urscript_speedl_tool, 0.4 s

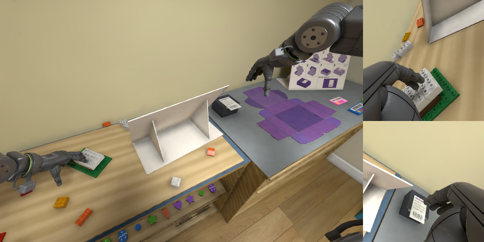R 251 234 428, 0 100 0, -20 0 98, 81, tips 13 -10 103, 18 89 104, 3 90 105, -11 90 102, -24 88 86. L -385 472 250, -1 100 1, -42 0 -91, 81, tips 12 8 104, 20 -88 105, 6 -87 105, -8 -35 54, -18 -33 49. Base. Head -12 43. Camera 569, 0 68 73, 100 0 0

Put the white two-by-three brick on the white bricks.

speedl(in_tool([0.001, -0.001, -0.001, 0.00, 0.00, 0.00]), a=5) # right
rq_move(0) # right
set_thumb([0.000, 0.000, 0.000]) # right
set_index([0.000, 0.000, 0.000]) # right
set_middle([0.000, 0.000, 0.000]) # right
set_ring([0.000, 0.000, 0.000]) # right
set_little([0.000, 0.000, 0.000]) # right
speedl(in_tool([-0.015, 0.248, -0.008, -0.02, 0.00, -0.52]), a=5) # left
rq_move(0) # left
set_thumb([0.000, 0.000, 0.000]) # left
set_index([0.000, 0.003, 0.003]) # left
set_middle([0.000, 0.000, 0.000]) # left
set_ring([0.000, 0.003, 0.002]) # left
set_little([0.000, 0.000, 0.000]) # left
set_base([0.000, 0.000, 0.000])
set_head([0.00, 0.00])
